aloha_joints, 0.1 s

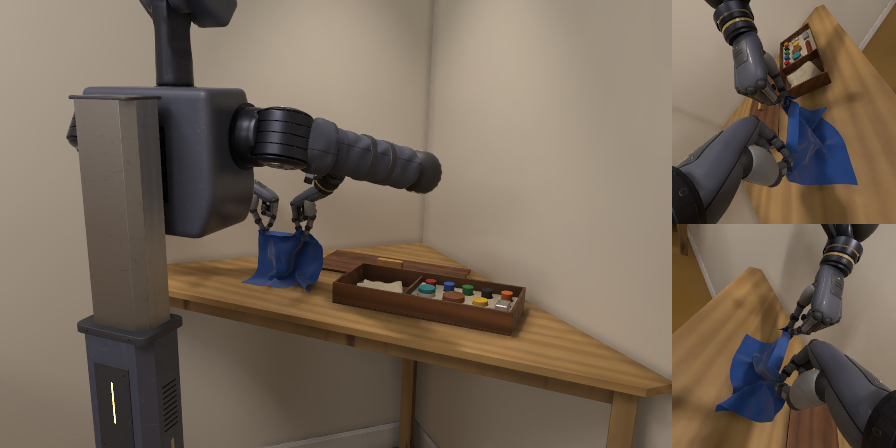R joints 71 39 -83 100 88 -53 -22, 503 -51 149, 0 0 -100, 21 98 0, 0, tips 14 40 123, 16 55 124, 7 45 62, -10 43 56, -22 42 51. L joints 61 41 -70 102 80 -59 -18, 509 77 149, 0 0 -100, -31 95 0, 0, tips 16 -41 122, 17 -55 123, 7 -45 63, -10 -43 56, -22 -41 51. Torso joints 746. Base. Camera -895 -743 550, 89 38 -24, 40 -92 1
[1.071, 0.715, -1.221, 1.778, 1.397, -1.032, -0.320, 0.00, 0.016, -0.041, 0.122, 0.017, -0.055, 0.123, 0.007, -0.045, 0.063, -0.010, -0.043, 0.056, -0.022, -0.041, 0.051, 1.247, 0.673, -1.451, 1.738, 1.539, -0.923, -0.386, 0.00, 0.014, 0.040, 0.123, 0.016, 0.055, 0.124, 0.007, 0.045, 0.062, -0.010, 0.043, 0.056, -0.022, 0.042, 0.051, 0.746, 0.000, 0.000, 0.000]

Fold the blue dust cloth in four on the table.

[1.065, 0.689, -1.222, 1.718, 1.403, -1.022, -0.361, 0.00, 0.017, -0.052, 0.118, 0.019, -0.044, 0.119, 0.007, -0.045, 0.063, -0.010, -0.043, 0.056, -0.021, -0.041, 0.052, 1.235, 0.651, -1.446, 1.676, 1.556, -0.920, -0.437, 0.00, 0.017, 0.053, 0.118, 0.018, 0.042, 0.119, 0.007, 0.045, 0.063, -0.010, 0.043, 0.057, -0.022, 0.042, 0.051, 0.746, 0.000, 0.000, 0.000]
